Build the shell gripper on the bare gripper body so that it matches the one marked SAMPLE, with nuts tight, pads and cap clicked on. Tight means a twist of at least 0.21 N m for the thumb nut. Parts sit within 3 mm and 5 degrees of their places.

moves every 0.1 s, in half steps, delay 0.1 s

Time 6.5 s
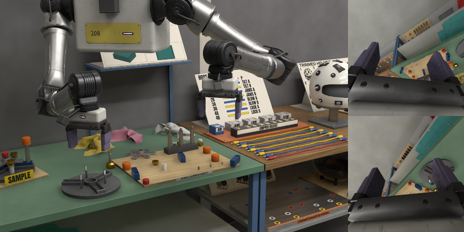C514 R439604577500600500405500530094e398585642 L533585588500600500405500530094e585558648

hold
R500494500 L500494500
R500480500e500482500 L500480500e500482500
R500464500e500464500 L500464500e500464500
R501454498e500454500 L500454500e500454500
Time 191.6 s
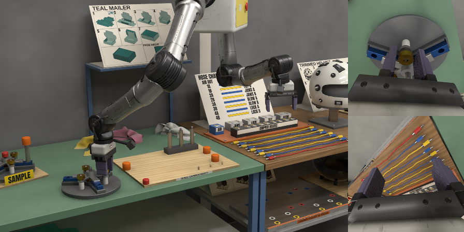C514 R606614721505600503400505504094e561589787 L437652652500600500475500403034e494557619

L500500500500390500500e531528519
L500500500500386500500
L500502500500384500500
L500500500500386500500e534536528
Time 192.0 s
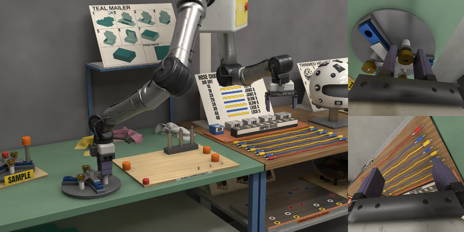C514 R606614721505600503400505504094e561588787 L436651652499600500552501414034e500562623

L500500500500386500500
L502500501500386500500
L500500500500386500500
L498500499500386500500e529538548
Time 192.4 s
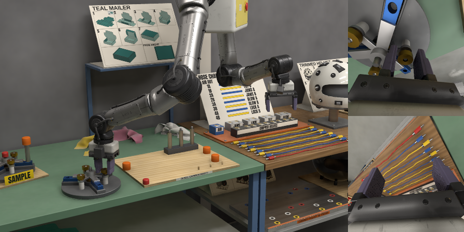C514 R606614721505600503400505504094e561589787 L436651652499600500598501481034e507569629

L500502500501386498500
L502502501501386498500
L500500500500386500500
L497500501500386500500
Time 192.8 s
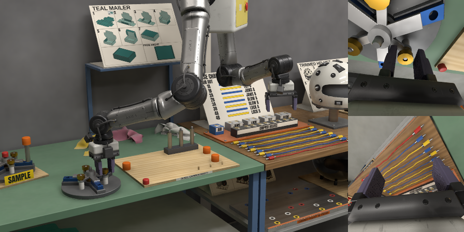C514 R606614721505600503400505504094e561588787 L437652652500600501580500561034e512577640

L499500502500386500500e514534572
L500500500500386500500
L500500500498388499500
L500500500498386499500
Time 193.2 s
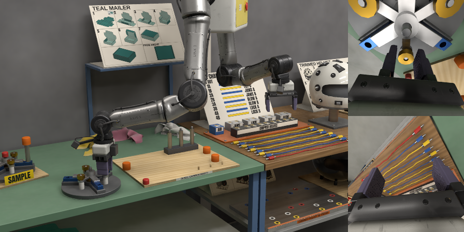C514 R606614721505600503400505504094e561588787 L437652652499600501508499600034e516584654

L499500502500386500500
L499500502500388500500
L500500500500386500500
L498500499500386500500
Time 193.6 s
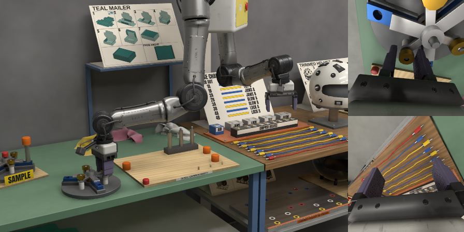C514 R606614721505600503400505504094e561588787 L437651652499600501432499573034e515588669

L500500500500386500500
L500500500501388498500
L499500502501388498500
L497500501498386499500
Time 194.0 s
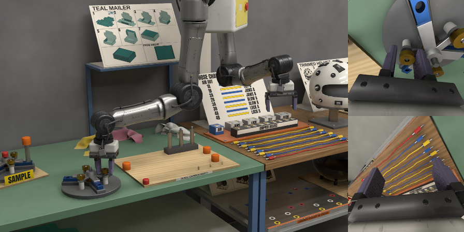C514 R606614721505600503400505504094e561588787 L437652652500600501400500498034e510589685

L498500499498386499500
L500500500500386500500
L500498500500386500500
L499498502498394499500
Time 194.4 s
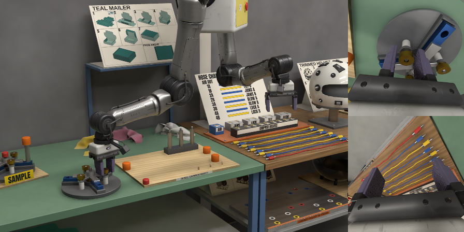C514 R606614721505600503400505504094e561588787 L437652652499600501435500424034e501587699

L497500501498432499500
hold
hold
L501498498500500500485
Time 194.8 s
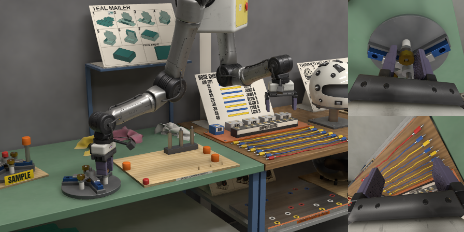C514 R606614721505600503400505504094e561588787 L436652652500600500470500405034e495585705

hold
hold
hold
hold
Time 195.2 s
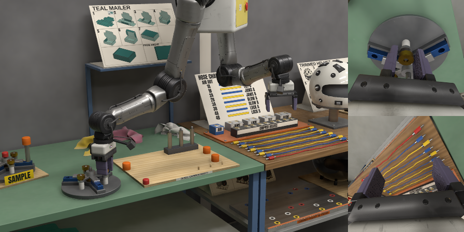C514 R606614721505600503400505504094e561588787 L437651652500600500470500405028e495585705

hold
hold
L499500502500500500491
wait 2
L499500502500548500500
L500500500500594500500
L499500502500614500500e550520446
